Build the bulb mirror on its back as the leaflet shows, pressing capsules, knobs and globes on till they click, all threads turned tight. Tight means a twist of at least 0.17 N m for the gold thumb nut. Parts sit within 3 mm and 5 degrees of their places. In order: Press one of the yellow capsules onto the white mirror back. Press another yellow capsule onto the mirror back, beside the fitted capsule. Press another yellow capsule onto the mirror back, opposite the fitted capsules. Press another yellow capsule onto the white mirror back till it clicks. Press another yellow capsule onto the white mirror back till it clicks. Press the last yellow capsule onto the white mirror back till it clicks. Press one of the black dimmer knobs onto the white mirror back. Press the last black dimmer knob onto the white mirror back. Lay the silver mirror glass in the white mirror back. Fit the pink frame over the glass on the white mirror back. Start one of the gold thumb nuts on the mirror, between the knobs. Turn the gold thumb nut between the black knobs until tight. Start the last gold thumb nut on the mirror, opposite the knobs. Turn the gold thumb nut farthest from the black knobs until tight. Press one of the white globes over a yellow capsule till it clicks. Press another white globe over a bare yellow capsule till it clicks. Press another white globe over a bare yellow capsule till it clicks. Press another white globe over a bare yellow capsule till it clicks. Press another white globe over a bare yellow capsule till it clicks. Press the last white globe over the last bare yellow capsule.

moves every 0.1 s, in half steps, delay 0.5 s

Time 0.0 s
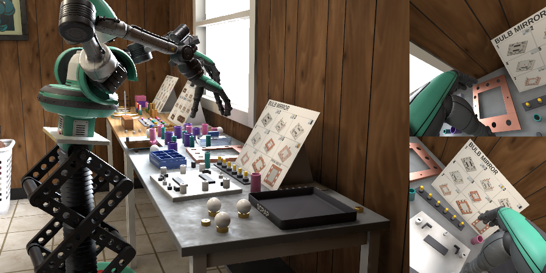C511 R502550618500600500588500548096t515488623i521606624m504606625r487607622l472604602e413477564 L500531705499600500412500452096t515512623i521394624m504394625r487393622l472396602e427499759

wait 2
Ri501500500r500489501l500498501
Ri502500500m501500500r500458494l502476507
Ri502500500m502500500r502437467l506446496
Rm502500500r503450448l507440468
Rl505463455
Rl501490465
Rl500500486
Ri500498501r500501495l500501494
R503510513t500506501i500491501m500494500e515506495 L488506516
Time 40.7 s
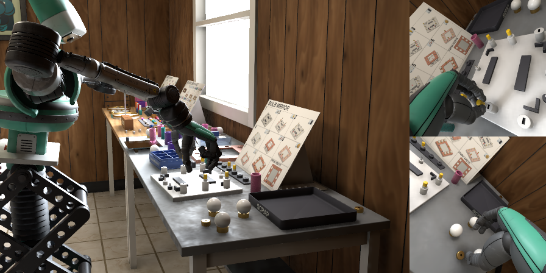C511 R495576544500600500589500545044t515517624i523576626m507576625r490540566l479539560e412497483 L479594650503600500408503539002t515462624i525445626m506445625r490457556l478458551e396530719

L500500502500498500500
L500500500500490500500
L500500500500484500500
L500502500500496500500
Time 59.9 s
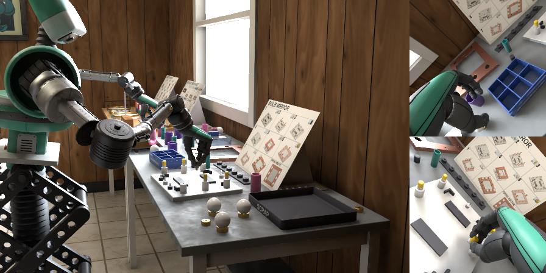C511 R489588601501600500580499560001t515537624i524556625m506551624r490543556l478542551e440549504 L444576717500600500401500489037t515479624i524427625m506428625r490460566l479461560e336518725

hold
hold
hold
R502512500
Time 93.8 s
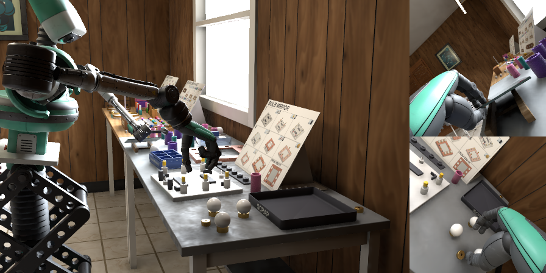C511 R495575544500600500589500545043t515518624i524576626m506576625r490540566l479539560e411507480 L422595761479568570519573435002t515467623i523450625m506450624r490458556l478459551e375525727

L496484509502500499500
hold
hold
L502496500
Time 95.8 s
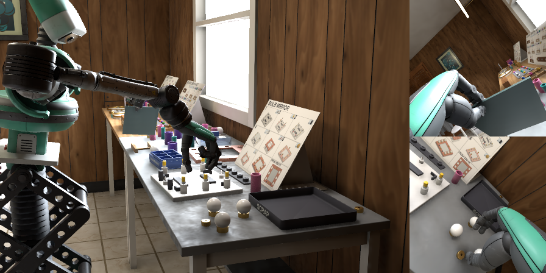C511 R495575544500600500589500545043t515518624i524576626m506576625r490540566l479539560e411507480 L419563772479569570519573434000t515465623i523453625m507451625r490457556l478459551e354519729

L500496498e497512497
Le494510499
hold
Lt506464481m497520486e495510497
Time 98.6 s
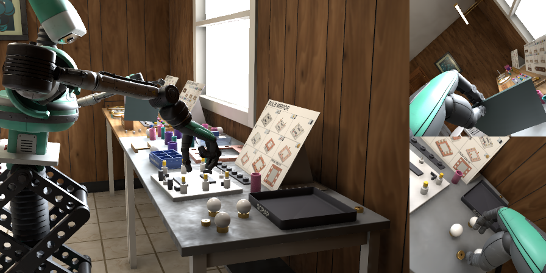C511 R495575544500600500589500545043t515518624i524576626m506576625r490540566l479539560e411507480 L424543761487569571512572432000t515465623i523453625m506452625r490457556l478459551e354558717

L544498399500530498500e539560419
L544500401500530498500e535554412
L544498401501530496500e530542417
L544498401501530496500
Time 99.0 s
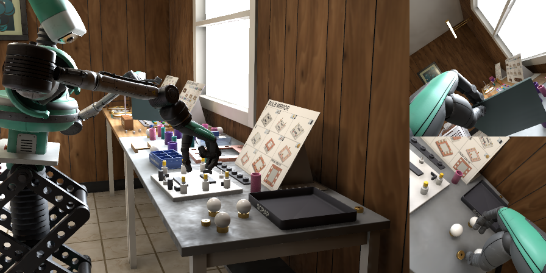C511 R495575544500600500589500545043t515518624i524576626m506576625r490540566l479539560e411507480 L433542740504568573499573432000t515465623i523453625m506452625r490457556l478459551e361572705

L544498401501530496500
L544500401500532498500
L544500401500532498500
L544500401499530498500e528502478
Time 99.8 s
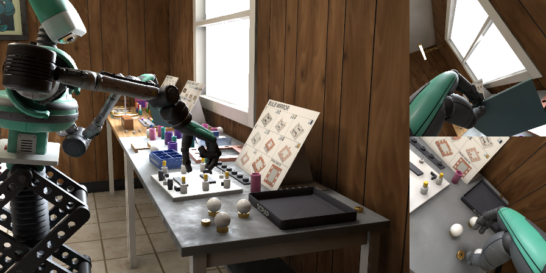C511 R495575544500600500589500545043t515518624i524576626m506576625r490540566l479539560e411507480 L455541694538567563470574440000t515465623i523453625m506452625r490457556l478459551e374586680

L544502401499530498500e532492485
L543502403499530498500e530494476
L545500404496532499500t507464482m497522484e529494474
L545504404496532499500e536486496
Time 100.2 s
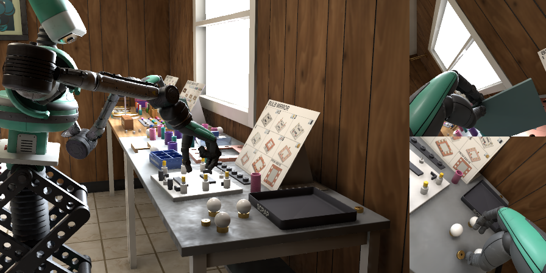C511 R495575544500600500589500545043t515518624i524576626m506576625r490540566l479539560e411507480 L464542676550568554459573446000t515465623i523453625m506452625r490457556l478459551e381586675

L545508406499532498500e534482506
L540526417499532498500e521488515
L533542428498530500500e510490529
L527566445498520500500e494496525
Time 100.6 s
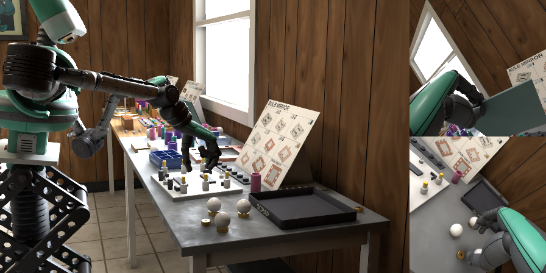C511 R495575544500600500589500545043t515518624i524576626m506576625r490540566l479539560e411507480 L474542654561568541449573455000t515465623i523453625m506452625r490457556l478459551e388585670

L521588462e477508511
L511590478e471514508
L504570491e473510510
L500540498e482504508
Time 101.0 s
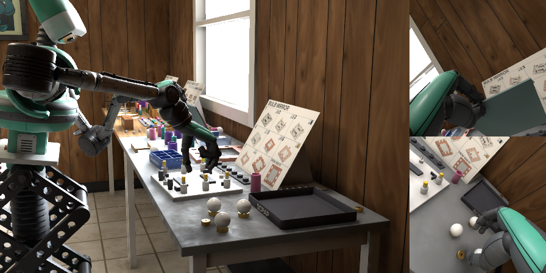C511 R495576544500600500589500545043t515518624i524576626m506576625r490540566l479539560e411507480 L482547635569567526441574467000t515465623i523453625m506452625r490457556l478459551e394582672

L500516502e492502506
hold
hold
hold
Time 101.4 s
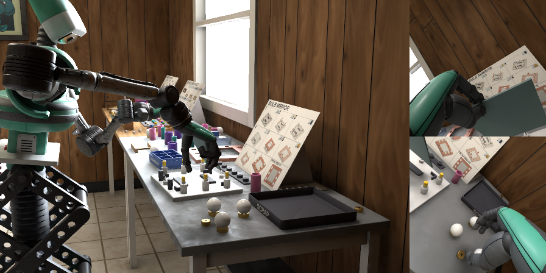C511 R495575544500600500589500545043t515518624i524576626m506576625r490540566l479539560e411507480 L486565629570567523440573469000t515465623i523453625m506452625r490457556l478459551e389583674

hold
L498496500
hold
L498496500
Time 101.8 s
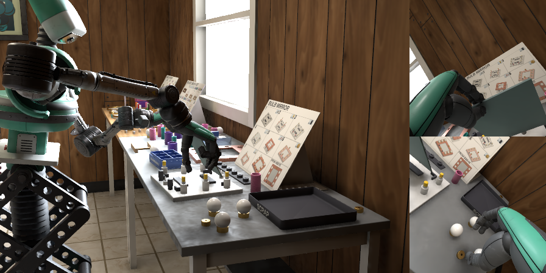C511 R495575544500600500589500545043t515518624i524576626m506576625r490540566l479539560e411507480 L486566629570567523440573469000t515465623i523453625m506452625r490457556l478459551e388584674

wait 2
L499504504493504496500
L500512508487506495500
L502518511489506495500t507464482i492523486m497522483
L503518507493504496500
L501516504
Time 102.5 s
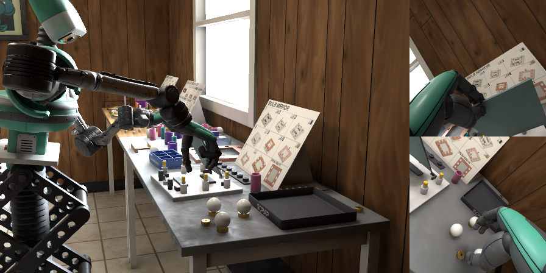C511 R495575544500600500589500545043t515518624i524576626m506576625r490540566l479539560e411507480 L485566629570567523440573469000t515465623i523453625m506452625r490457556l478459551e388584674

L501514506
L501510504
L502506500502500500500
L503506495506500501500
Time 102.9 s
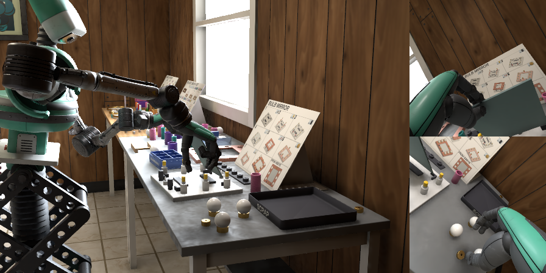C511 R495575544500600500589500545043t515518624i524576626m506576625r490540566l479539560e411507480 L486569631573567515440573466000t515465623i523453625m506452625r490457556l478459551e385584677

L504506491508500502500
L504504493
hold
hold
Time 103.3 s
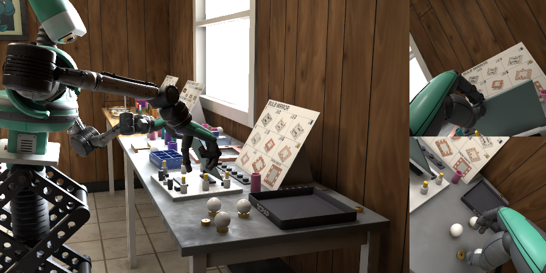C511 R495575544500600500589500545043t515518624i524576626m506576625r490540566l479539560e411507480 L486572631573567515440572465000t515465623i523453624m506452625r490457556l478459551e384584678

hold
L490498500t507471487i493520489m497519486
L480502497499502498500t506477491i494517491m498517488
L473512492t505480493i495515492m498515490
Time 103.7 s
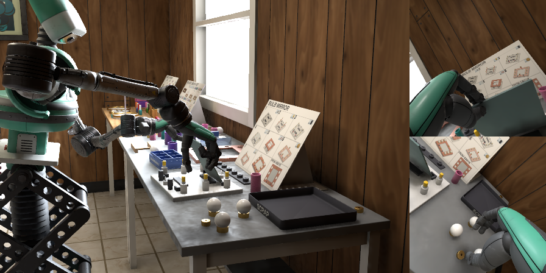C511 R495575544500600500589500545043t515518624i524576626m506576625r490540566l479539560e411507480 L487573630572567517439573468000t515465623i523453624m506452625r490457556l478459551e385584677

L470522489t504482494i495514493m498513491
L464532487500500500500t504484495i496512494m498512492e476506507
L462540487t504484496i496511495e473504508
L464548487t504485496m498510494e470506505
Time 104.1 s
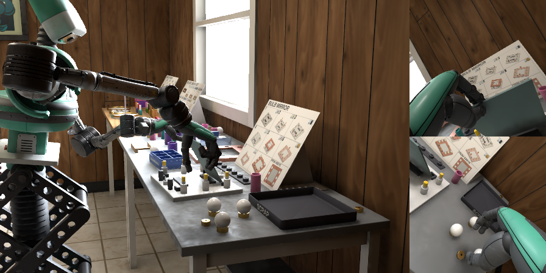C511 R495576544500600500589500545043t515518624i524576626m506576625r490540566l479539560e411507480 L486573630572567517439573468000t516466623i523453625m506452624r490457556l478459551e383584678

L468554488i496509496m498508495e471506501
L472558489t504484495e473506502
L476556490i496506497e477504501
L481550492
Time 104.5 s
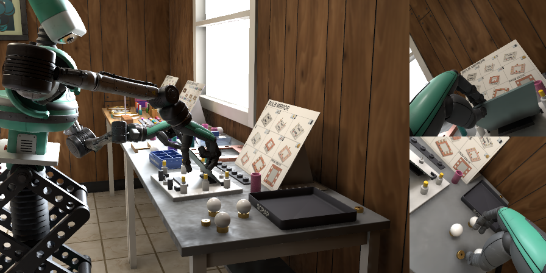C511 R495575544500600500589500545043t515518624i524576626m506576625r490540566l479539560e411507480 L478580627573567516439573469000t515468624i524455624m507453624r490457556l478459551e378586679

L487546495500500502500
L490540498i498504498m499507496
L494532499
L498522500i499502499
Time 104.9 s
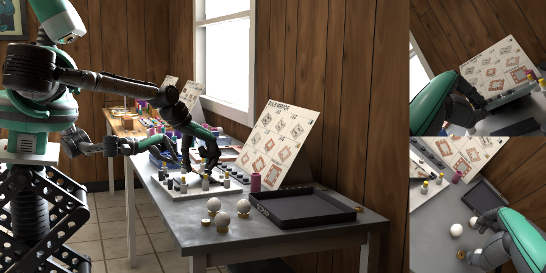C511 R495575544500600500589500545043t515518624i524576626m506576625r490540566l479539560e411507480 L472592625573567516440574469000t515471625i524457623m506454623r490457556l478459551e372587679

L500516500
hold
hold
Li500501500
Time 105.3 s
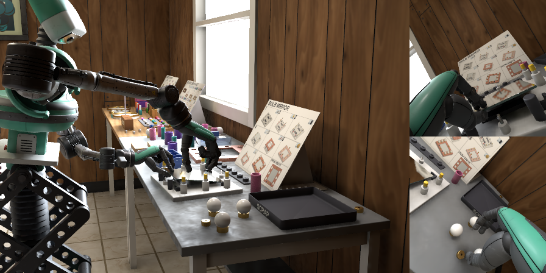C511 R495575544500600500589500545043t515518624i524576626m506576625r490540566l479539560e411507480 L470600624573566517440574469004t514475625i522458622m505453623r490457556l478459551e370587679

hold
Lt504482496i500501500m501506497
Lt501494499m500502499
L502500500t499501500i499501500m499500500
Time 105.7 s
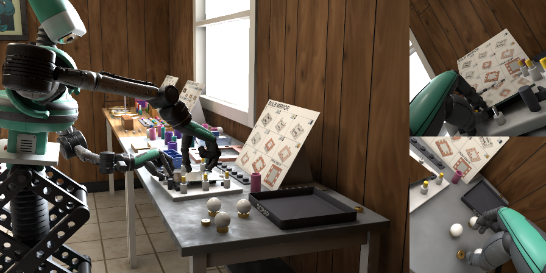C511 R495575544500600500589500545043t515518624i524576626m506576625r490540566l479539560e411507480 L470602624573566517440574469005t514476626i521458622m505453623r490457556l478459551e369587678

L502500500t499501500i500499500m499499500
Lt500501500i500498501m500498500
Lt500502500i500498501m500497500
Lt500505499i500493501m499491501r500501501l500501501
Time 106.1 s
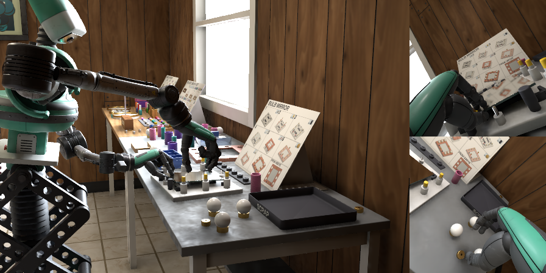C511 R495575544500600500589500545043t515518624i524576626m506576625r490540566l479539560e411507480 L470602624573566517440574469006t515477626i522457623m506453623r490457556l478459551e369587678

Lt500508499i501478501m500484502r500500503l501503503
Lt500507499i501476502m501485502r500502506l500502505
L500500500t500506499i501483500m502490501r500501503
Lr500503504l500500502
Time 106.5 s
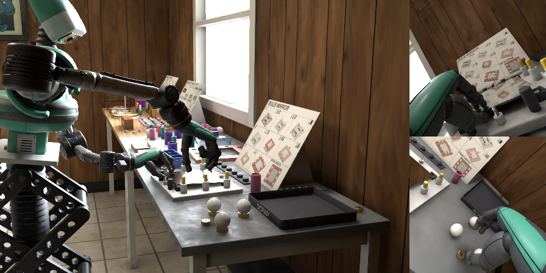C511 R495575544500600500589500545043t515518624i524576626m506576625r490540566l479539560e411507480 L470602624572567516439573469009t515477626i522455624m505451623r490457556l478459551e369587678

Lm501498500r500502504l501499503
hold
Ll500500503
Lr500499501
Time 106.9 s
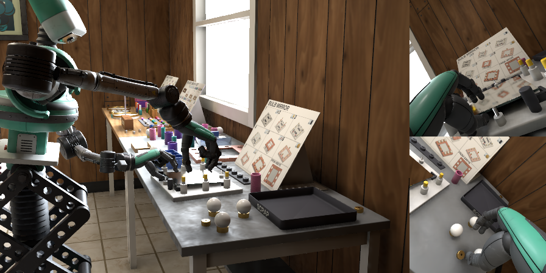C511 R495575544500600500589500545043t515518624i524576626m506576625r490540566l479539560e411507480 L470602624572567516439573469031t515480624i523433626m505434625r490459561l478461555e370587678

Li501500500r500499501
L496500499l501500501
L493500496t500503501
L491500496
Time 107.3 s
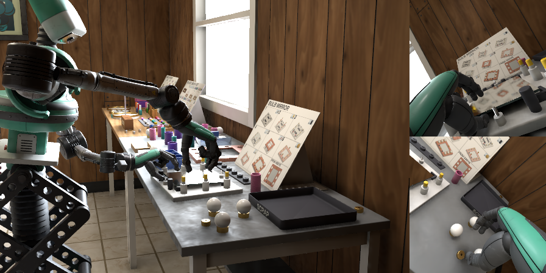C511 R495575544500600500589500545043t515518624i524576626m506576625r490540566l479539560e411507480 L470602624572567516439573469033t515481623i523432626m506432625r490461565l478461559e370587678

L491500496
L492500498t500503501
L492500498
L492498498
L494492499
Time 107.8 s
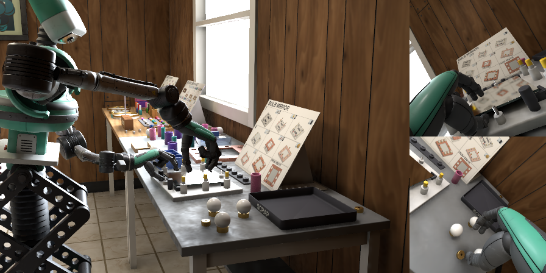C511 R495575544500600500589500545043t515518624i524576626m506576625r490540566l479539560e411507480 L469602624572567516439573469033t515480624i524432626m506432625r490460566l479461560e369588678

L496484499t499503501
L498464500t499500500e507498504
L500444500t500496499e511498505
L500434500t500494499e510498500
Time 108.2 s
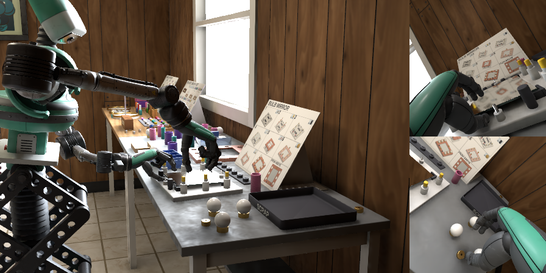C511 R495575544500600500589500545043t515518624i524576626m506576625r490540566l479539560e411507480 L467602623572567516439573469033t515480624i524432626m506432625r490460566l479461560e368588678

L500436500t500494500e509500498
L500458500t500495500
hold
hold
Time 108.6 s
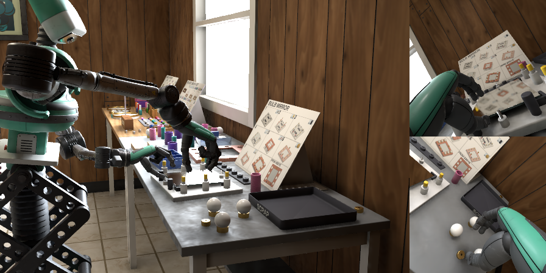C511 R495575544500600500589500545043t515518624i524576626m506576625r490540566l479539560e411507480 L467595623572567516439573469034t515481625i524432626m506432625r490460566l479461560e369587679

hold
hold
L501498504501510504500t500498500i500505499m500502500
L502498511500520508500t500496500i500507499m500505500
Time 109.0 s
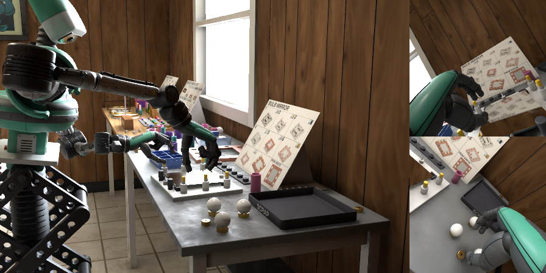C511 R495575544500600500589500545043t515518624i524576626m506576625r490540566l479539560e411507480 L467586623572567516439573469028t515475624i524432626m506432625r490460566l479461560e370587678

L502498517500528510500t500496500i500506500
L502498517499532512500t500496500i500504500m500505500
L504498519501534515500t500496500i500504500m500505500
L504498517501536515500t500496500i500505500m500505500
L504496517501536515500t500496500i500505500m500505500e507446574
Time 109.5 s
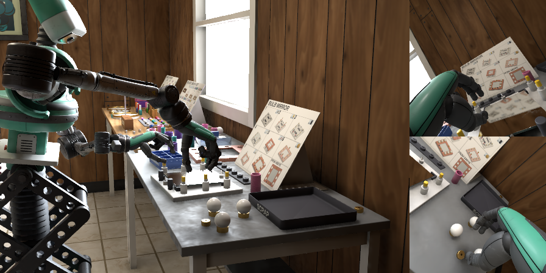C511 R495575544500600500589500545043t515518624i524576626m506576625r490540566l479539560e411507480 L467586623571569513436572472025t515474624i524435625m506433625r490460566l479461560e370586682

L504496517501534515500t500496500i500505500m500505500e512442571
L504496517501534515500t500496500i500505500m500505500
L504498517503536515500t500496500i500505500m500505500
L507496516507536514500t500496500m500504500
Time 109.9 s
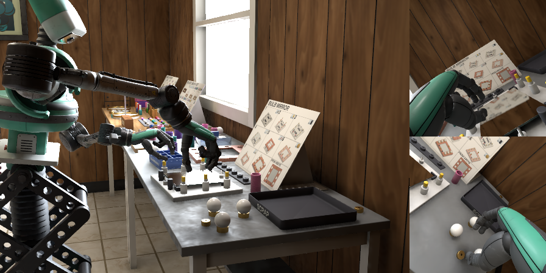C511 R495575544500600500589500545043t515518624i524576626m506576625r490540566l479539560e411507480 L467586627566575497425565488013t515469624i524441625m506440625r490460566l479461560e368579697

L507498516507534514500t500496500m500503500
L505498515507534514500t500495500
L505500515507536512500t500499500i499501500
L507500516507536512500t500494498i499503499m500503499r500500499l500500499
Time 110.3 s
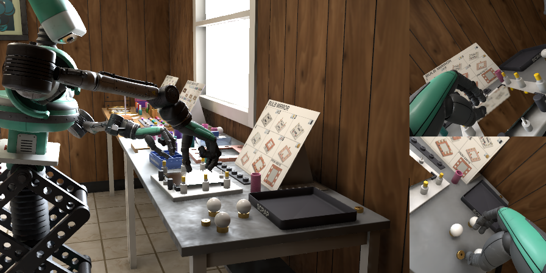C511 R495575544500600500589500545043t515518624i524576626m506576625r490540566l479539560e411507480 L468586630554582482418556509002t515464624i524447626m506446625r490460566l479461560e371566711

L507502516509534512500t501490496i498505497m499505497r500500497l500500497
L507502514510534511500l501500497
L506504512512534509500t500497499i499502499m500502499r500500497
L505506514513534507500r500500497l500500498
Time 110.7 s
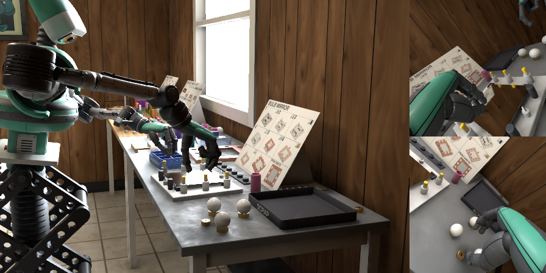C511 R495575544500600500589500545043t515518624i524576626m506576625r490540566l479539560e411507480 L468586633540588475418547534000t515460625i524449626m506449626r490460566l479461560e375552719

L506506512513534505500l500500498
L504506509515534506500r500499498l500499498
L503508507515536506500
L503508507515536506500
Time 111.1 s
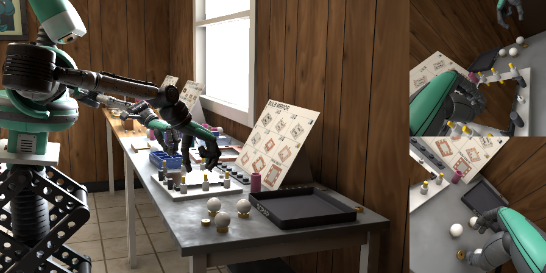C511 R495575544500600500589500545043t515518624i524576626m506576625r490540566l479539560e411507480 L469586635526592472427538557000t515458624i523450625m506451625r490460563l479461557e382539723

L503508507514536503500
L504508509514534503500e532498485
L504510509516534504500
L504510509516534504500
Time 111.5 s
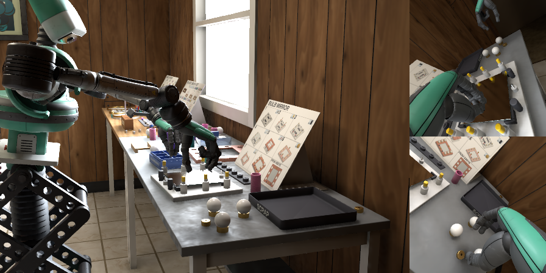C511 R495575544500600500589500545043t515518624i524576626m506576625r490540566l479539560e411507480 L470588638516596477442528577000t515459624i523450625m506450625r490460560l479460555e388534722

L503508507516534504500
L503508507516534504500
L503510507516534504500
L503508507513528505500
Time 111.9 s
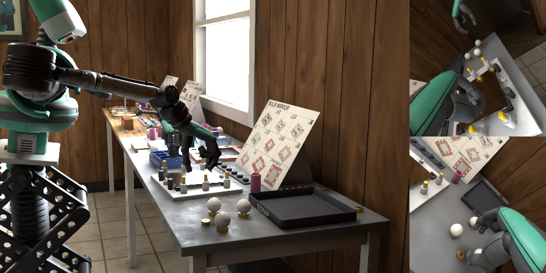C511 R495575544500600500589500545043t515518624i524576626m506576625r490540566l479539560e411507480 L470590640508598484464518591000t515459624i523450625m506450625r490459560l479460554e395534719

L503506507510522502500
L501502504506514501500
hold
hold
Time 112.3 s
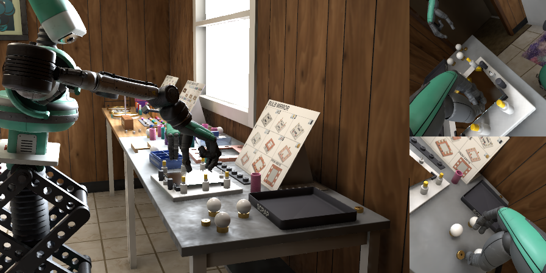C511 R495575544500600500589500545043t515518624i524576626m506576625r490540566l479539560e411507480 L471592642503600494488506599000t515459624i523450625m506450625r490459560l479460554e402534714

hold
hold
hold
L500502500
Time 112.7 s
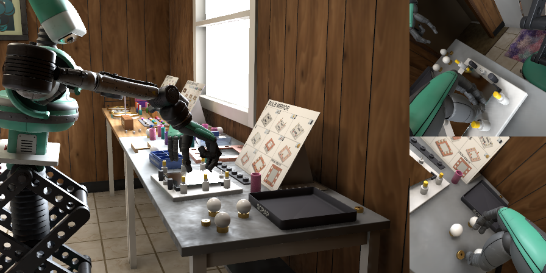C511 R495575544500600500589500545043t515518624i524576626m506576625r490540566l479539560e411507480 L471594644500600500502500600000t515459624i523450625m506450625r490459560l479460554e405534712

hold
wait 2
L500518500
L501536502500498500500
L503542505e503510495
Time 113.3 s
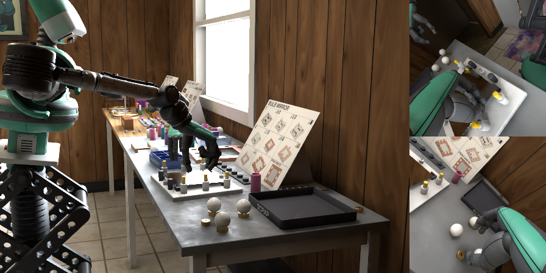C511 R495575544500600500589500545043t515518624i524576626m506576625r490540566l479539560e411507480 L471594644500600500502500600000t515459624i523450625m506450625r490459560l479460554e405534712

L503538503
L502530500
L499524498
L501512494
L504504491
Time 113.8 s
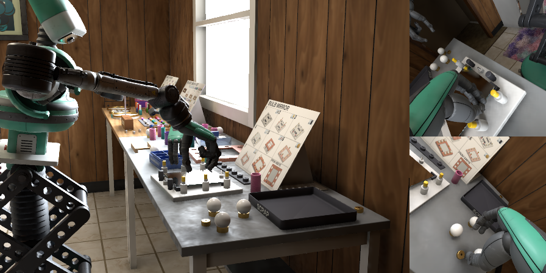C511 R495575544500600500589500545043t515518624i524576626m506576625r490540566l479539560e411507480 L471599644500600500501500600000t515459624i523450625m506450625r490459560l479460554e406536711

L504500491
L502498490
L501498494
L501500496
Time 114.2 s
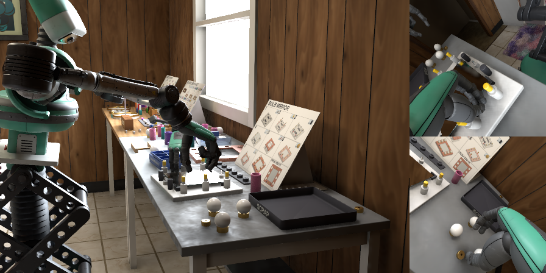C511 R495575544500600500589500545043t515518624i524576626m506576625r490540566l479539560e411507480 L472605644500600500501500600000t515459624i523450625m506450625r490459560l479460554e406538710

L500500498
hold
L499498504
L496496507
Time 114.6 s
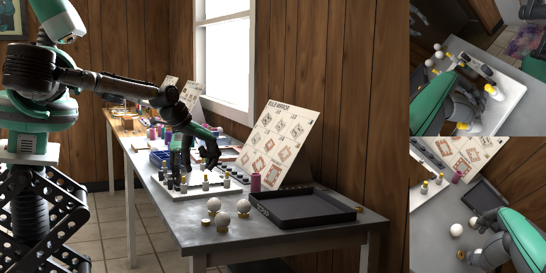C511 R495575544500600500589500545043t515518624i524576626m506576625r490540566l479539560e411507480 L472605642500600500501500600000t515459624i523450625m506451625r490459560l479460554e407538709

L497486503
L501476496
L510480476
L516492457
L516500459
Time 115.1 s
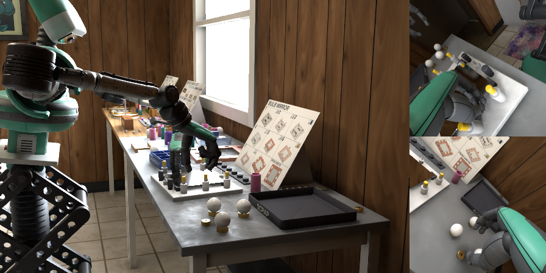C511 R495575544500600500589500545043t515518624i524576626m506576625r490540566l479539560e411507480 L472605642500600500501500600000t515459624i523450625m506451625r490459560l479460554e407538709

L511502472
L505506487
L501510496e505496495
L500508500e502496499
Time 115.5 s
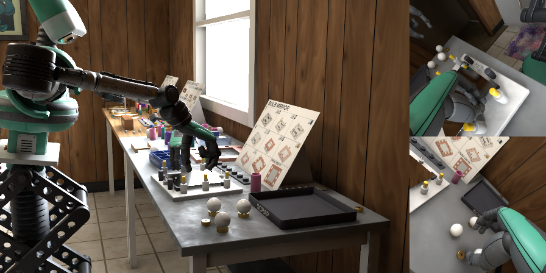C511 R495575544500600500590500545043t515518624i524576626m506576625r490540566l479539560e411507480 L473601639500600500502500600000t515459624i523450625m506451625r490459560l479460554e410538707

L500504500
hold
hold
hold
